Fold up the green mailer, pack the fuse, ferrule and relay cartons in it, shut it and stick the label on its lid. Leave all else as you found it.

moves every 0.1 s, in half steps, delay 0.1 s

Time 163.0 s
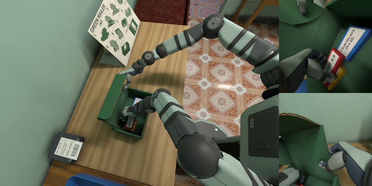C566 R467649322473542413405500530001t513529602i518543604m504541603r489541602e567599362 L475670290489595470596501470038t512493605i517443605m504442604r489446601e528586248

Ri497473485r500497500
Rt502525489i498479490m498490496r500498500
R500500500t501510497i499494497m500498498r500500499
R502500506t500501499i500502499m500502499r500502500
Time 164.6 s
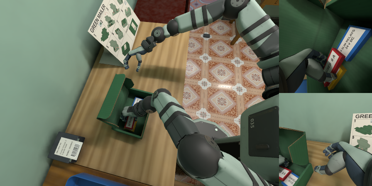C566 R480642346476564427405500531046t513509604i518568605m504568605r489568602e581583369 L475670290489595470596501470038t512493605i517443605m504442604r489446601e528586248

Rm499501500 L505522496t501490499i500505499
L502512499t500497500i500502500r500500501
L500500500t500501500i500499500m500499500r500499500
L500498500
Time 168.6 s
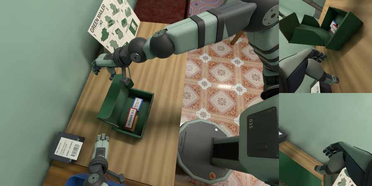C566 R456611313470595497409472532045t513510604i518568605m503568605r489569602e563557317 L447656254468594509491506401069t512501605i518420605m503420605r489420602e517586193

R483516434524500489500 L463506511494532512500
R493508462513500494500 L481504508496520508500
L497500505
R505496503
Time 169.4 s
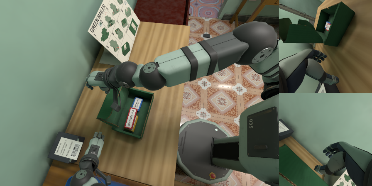C566 R453613304475597508408474529045t513510604i518568605m503568605r489569602e559562305 L441657256465593511476502403069t512501605i518420605m503420605r489420602e514592201

hold
hold
R508498504 L507496502
R509498505 L507496502
hold
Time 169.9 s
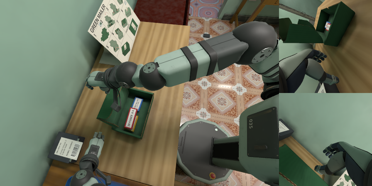C566 R454613304475597508408474529045t513510604i518568605m503568605r489569602e559561305 L442657256465593511476503403069t512501605i518420605m503420605r489420602e514591200

hold
hold
R512514496499500496500 Lt500498500i500502500m500502500r501503500
R524528489497500490500 L504498502t500494500i500505500m500506500r501507500
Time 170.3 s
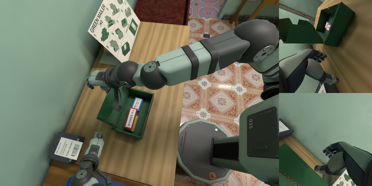C566 R454614304477597508408475529045t513510604i518568605m503568605r489569602e559561306 L442657256465593511476502403068t513501605i518420605m503420605r489420602e514591200

R538528487494500487500 Lt500491500i500508500m500509500r500510500
R548522487496500485500 Lt500490500i500510500m500510500r500511500
R553522486495500484500 Lt500499500i500500499m500500499r500504500
R553522486495500484500 Lt500495500i500502500m500501500r500503500
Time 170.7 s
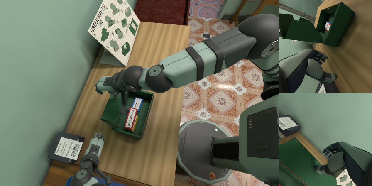C566 R465620300489599504405488530044t513511604i518568605m503568605r489569602e562558307 L442657256464593511476503403052t513492605i518428605m504428605r490431602e514591200

R553522486495500484500 Lt500501500i500501500m500502500
R553522486496500485500 L505500506t500496500i500506500m500505500r500502500
R552524485496500488500 L511504530t500496500i500505500m500505500r500502500
R548528487496500488500 L517510558t500497500i500501500m500501500
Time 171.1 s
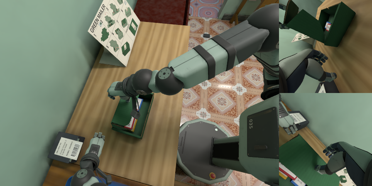C566 R474625297498600501405498530045t513511604i518568605m503568605r489569602e565554308 L443657258465593511476503403044t513489605i517433605m504432605r490433602e514591202

R545536490497500490500 L524512578t500493499i500503500m500502500
R541538491 L525512587t500499500i500501500
R538536490502500506500t499499500 L529508584t500497500i500503500m500502500
R535534493505500519500e505496506 L529504579t500502500i501500500
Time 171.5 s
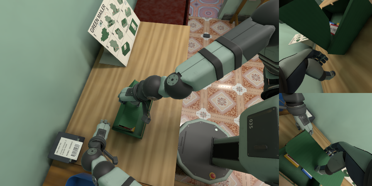C566 R483632294500600500405500530047t513509604i518569605m503569605r489569602e567552309 L447660276465593511476502403039t513486605i517435605m504434605r490434602e514592211

R532532492508500527500e504496499 L529500579i501500500
R528528493510500533500t500502500r500499500e500500484 L528502574i500499500
R522528495512500534500t500508500i500496500m500498500r500496500 L528502549m500499500
R516528498510500533500t500509500r500495500 L527500522
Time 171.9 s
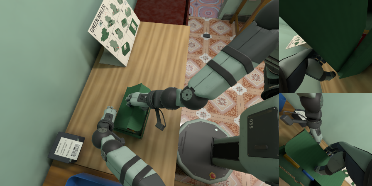C566 R488639292475597508408474529045t513510604i518568605m503568605r489567602e568551307 L454661290465593511476502403040t513487604i518434605m504435605r490434602e515592219

R514530499509500531500i500496500e478524472 L518498506
R512532499510500528500t500508499i500496500m500498500r500499500e467536480 L508498501
R503534500507500522500i500496500m500497500r500499500e460542491
R497532502505500516500e460544498
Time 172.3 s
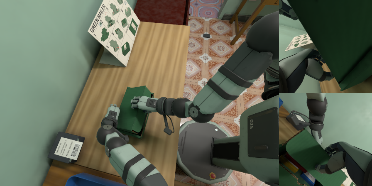C566 R490645292458590513414456527040t513513604i518565605m503566605r489565602e563557302 L456661291464593511476503403040t513487604i518434605m504434605r490434602e515591219

R497522502t499503500i500498500m500499500e474530503
Rt499502500
Rt499501500i500499500
Rt499501500
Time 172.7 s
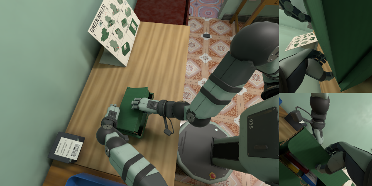C566 R489646292456589514415454527040t513513604i518565605m503566605r489565602e560560302 L455661291465593511476503403040t513487604i518434605m504434605r490434602e515591219

Ri499500500
Rt499501500
L500500500
hold
Rt500501500i501500500
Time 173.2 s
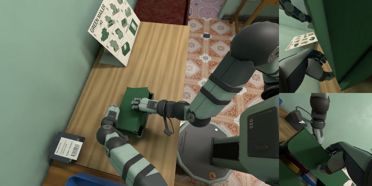C566 R489646292456589514415454527041t513512604i517566605m503566605r489565602e560560302 L455661291465593511476503403040t513487604i518434605m504434605r490434602e515591219

hold
hold
R503514500498500494500t499501500m500501500e488512520
R506524498496500488500e482520535 L504498499
R510528497494500487500e485518532
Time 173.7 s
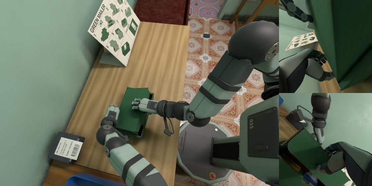C566 R490649292461591512413459528044t512510605i518566605m503567605r489565602e559562306 L455661290465593511476503403040t513487604i518434605m504434605r490434602e515591219

R515528496495500484500 L503500500
R521522494493500478500t500503500
R523518494492500471500
R521516494491498469500
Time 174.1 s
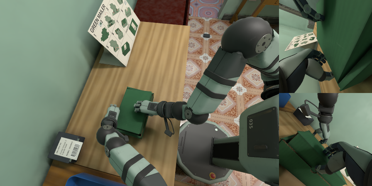C566 R494654290475596508408474529043t512512605i518567605m503569605r489564602e558562311 L455661290465593511476503403040t513487604i518434605m504434605r490434602e515591218

R515518496491500469500t500498500i499502500m500499500r500504500
R510522497490500467500
R507524499489500470500
R504516499494500482500
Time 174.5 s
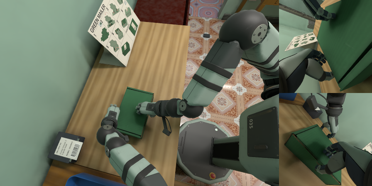C566 R497658290498600500405498530045t512511605i517569605m503568605r489568602e558563317 L455661291465593511476503403040t513487604i518434605m504434605r490434602e515591218

hold
hold
Ri501499500m501499501
R504500502499498498500t501502500i501498500m501498500r500498500 L502496499
R505476509499494498500t501505500i501495500m500495500r500495500 L491476492
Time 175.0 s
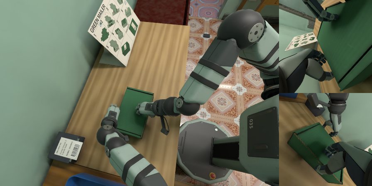C566 R497658290499600500405499530046t512510605i517569605m503569605r489568602e558563317 L456661291465593511476503403040t513487604i518434605m504434605r490434602e515591218

R506448521500488500500i500495500 L479454481500498500500
R518434542500486500500t500505500i500495500m500495500r500495500 L487436464502492499500e502476470
R534442562500486500500t500504500i500495500m500495500r500495500 L500432454505484496500
R546458578500488500500t500504500i500495500m500495500r500495500 L505448455508474494500
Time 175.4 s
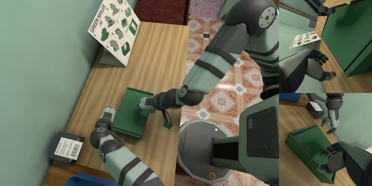C566 R500647298500600500402500521033t513516605i518562605m503562605r489562602e567556328 L452649284465593511482505402040t513487604i518434605m504434605r490434602e516585211

R555474586500492500500t500504500i500495500m500495500r500495500 L503472462510468490500
R558482592500494500500t500504500i500495500m500495500r500495500 L501484466510466490500
R556482591500492500500t500504500i500495500m500495500r500495500e576504593 L502488468508466488500
R558480589500492500500t500505500i500495500m500495500r500495500e583514592 L504486466510466490500
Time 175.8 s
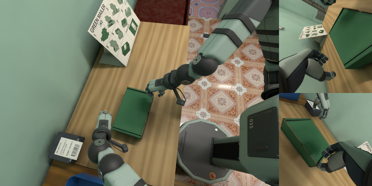C566 R511643315500600500401500515024t513520605i518557605m503557605r489556602e583553348 L452645277469595509504511401040t513487604i518434605m504434605r490434602e517580201

R558482587500492500500t500505500i500495500m500495500r500495500 L504486466510466490500
R552484576500492500500t500505500i500495500m500495500r500495500 L504484466510466490500
R544486562500494500500t500505500i500495500m500495500r500495500 L503488465511466489500
R526492536t500505500i500495500m500495500r500494500 L501488466511466489500
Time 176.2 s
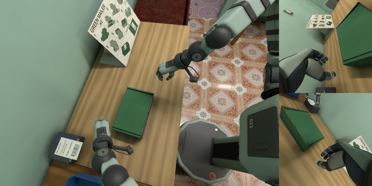C566 R523639334499600500400499509011t513526605i518550605m503550605r489549602e602558363 L453642269476596510533518408040t513487604i518434605m504434605r490434602e519579192

R509498511t499505500i500495500m500495500r500494500 L500488464510466490500
Rt499505500i500494500m500495500r500494500 L500488464510466490500
Rt500505500i500494500m500495500 L498488466510466490500
R502498499t500506500 L495488468509466493500
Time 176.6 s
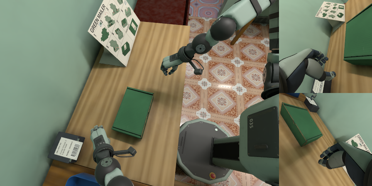C566 R524639336500600500400500509000t512532605i518545606m503544605r489543603e604559364 L453640262480597512555521419040t513487604i518434605m504434605r490434602e522577186

Rt501506498i499496498m500498499 L489490470508464497500
Rt502520491i498488495m500494497 L483494472507464499500
Rt503523489i498487494m501493496 L477498475507464499500
Rt502515494i500490496m501496498 L471500477507464502500e494510505
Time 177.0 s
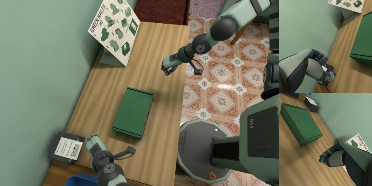C566 R524638336500600500400500509000t512538603i517543606m503541604r489542602e604558364 L449639255479597513577524440040t513487604i518434605m504434605r490434602e522577184

Rt501504499i500495499m500499500 L467500480505464506500
Rt500499500i498499500m499500501 L462502481503464508500
Rm499500500 L459504484505464509500
L458506485505464509500
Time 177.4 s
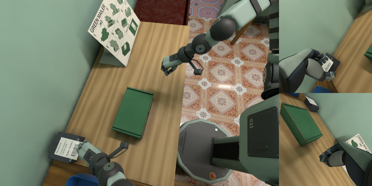C566 R524639336500600500400500509000t512536604i519543606m503541605r489542602e604558364 L440639251472595510588530464040t513487604i518434605m504434605r490434602e520579188

Rm500499499 L458504485503464510500
L458504485503464510500
L462502487503468510500
Rm501499500 L478502492502480506500
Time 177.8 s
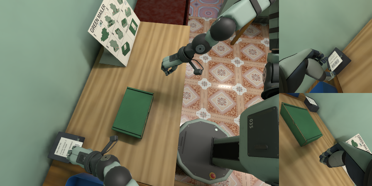C566 R524639336500600500400500509000t512536604i519542606m503541605r489542602e604558364 L431641249464593505592536486040t513487604i518434605m504434605r490434602e518581196

hold
hold
hold
hold
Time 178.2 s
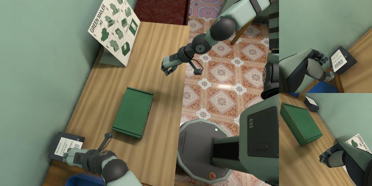C566 R524639336500600500400500509000t512536604i519542606m504541605r489542602e604558364 L429641248463593504592538492040t513487604i518434605m504434605r490434602e517582198

L502498499
R500500497 L502498496
R499498496
R500498497
hold
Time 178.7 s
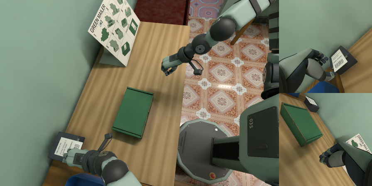C566 R524639335500600500400500509000t512536604i519542606m504541605r489542602e603558364 L429641248463593504592538492040t513487604i518434605m504434605r490434602e517581197

L503498500
hold
Lt500502501i500497501m500499501r500501500
Lt500509501i501491501m500493501r500511497
Lt500514501i502482500m501485501r501525482
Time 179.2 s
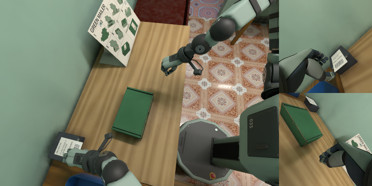C566 R524639335500600500400500509000t512536604i519542606m504541605r489542602e603558364 L429641248463593504592538492046t512490605i518430606m504432606r490437601e517581197

Lt501516500i502482499m502481500r502531462
Lt500515498m502484499r502520460
Li500495499m501490499r501507476
Li500497499r501501491
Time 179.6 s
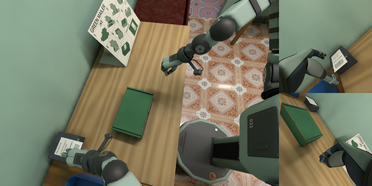C566 R524639335500600500400500509000t512536604i519542606m504541605r489542602e603558364 L429641248463593504592538492081t513509604i520412605m505411606r492467559e517581197

Lr500499496
L502502499500500503500t500498501i500503501m500501500
L502514499500500516500t500496501i500505501m500505500
L499528498501500530500t500496501i500505501r500500499
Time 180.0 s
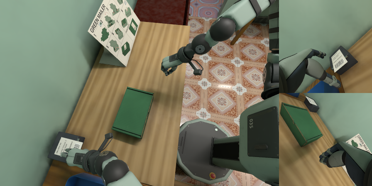C566 R524639335500600500400500509000t512536604i519542606m504541605r489542602e603558364 L429642248458591503590542491081t512508604i520414606m505412606r492466556e517582197

L499534498503500536500t500496501i500503500m500504500
L499534498504500538500i500500499m500504500
L499534498504498538500t500498500i501498499m500504500
L500536500503500539500t500498499i501497498m500504499
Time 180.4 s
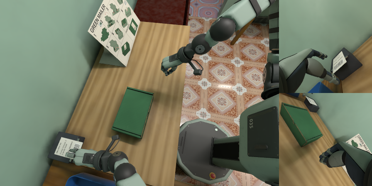C566 R524639335500600500400500509000t512536604i519542606m504541605r489542602e603558364 L427649248435576505576565494072t513504605i519421607m505418606r492466555e515589196

L500536500503500539500t500498499i501496498m500504499
L497534500504500538500t500496500i500494498m500505500
L488530501503500533500t500495500i500492498m500505500
L478524505502500529500t500494500i500492498m500505500
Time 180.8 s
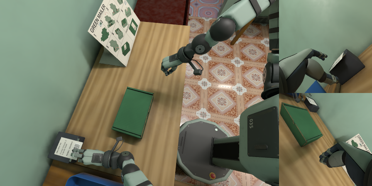C566 R524639335500600500400500509000t512536604i519542606m504541605r489542602e603558364 L425656248418556506556583495066t513500605i520419607m505423605r492466555e513597206

L472516507502500522500m500505500
L472508507501500512500t500495500m500505500
L471502505501500507500t500495500m500505500
L471500505501500507500t500495500m500505500
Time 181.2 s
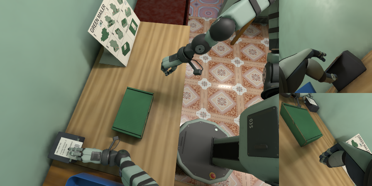C566 R524639335500600500400500509000t512536604i519542606m504541605r489542602e603558364 L419658250412547507547588496060t513494604i520413605m505429605r492466555e513607213

L481500502t500496500m500505500
Lt500496500m500505500
Lt500496500m500505500
Lt500496500m500505500
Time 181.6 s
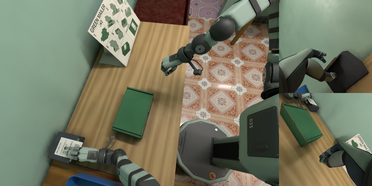C566 R524639335500600500400500509000t512536604i519542606m504541605r489542602e604558364 L416658250411545507545589496051t513488604i520413605m505436605r492466555e513610214

Lt500497500m500505500
Lt500497500m500505500
Lt500497500m500505500
Lt500497500m500505500
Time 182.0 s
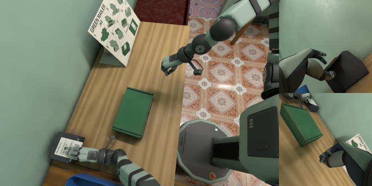C566 R524639335500600500400500509000t512536604i519542606m504541605r489542602e604558364 L416658250411545507545589496045t513485604i520413605m505442605r492466555e513610214

Lt500497500m500505500
Lt500497500m500505500
Lt500497500m500505500
Lt500497500m500505500
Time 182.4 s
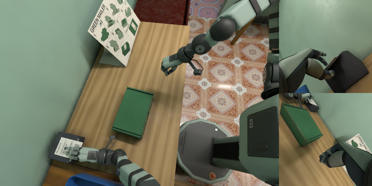C566 R524639335500600500400500509000t512536604i519542606m504541605r489542602e604558364 L416658250411545507545589496039t513482605i520413605m505448605r492466555e513610214

Lt500497500m500505500
Lt500497500m500505500
Lt500497500m500505500
Lt500497500m500505500
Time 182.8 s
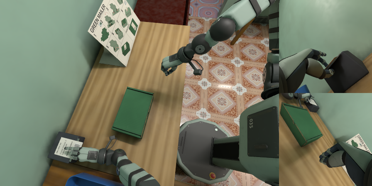C566 R524639335500600500400500509000t512536604i519542606m504541605r489542602e604558364 L416658250411545507545589496033t513479605i520413605m505454605r492466555e513610214

Lt500497500m500505500
Lt500496500m500500499
Lm500499499
Lt500497500
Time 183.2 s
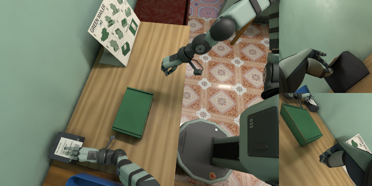C566 R524639335500600500400500509000t512536604i519542606m504541605r489542602e603558364 L416658250411545507545589496028t513475605i520413605m505454605r492466555e513610214

Lt500496500
hold
Lt499496500
Lt499496500
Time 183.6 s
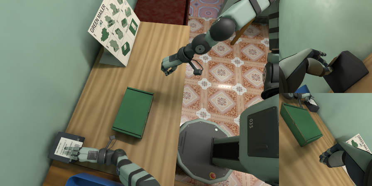C566 R524639335500600500400500509000t512536604i519542606m504541605r489542602e603558364 L416658250411545507545589496024t513470605i520413605m505454605r492466555e513610214

Lt500496500
Lt500496500
Lt500496500
Lt501494497i500503501m500504498
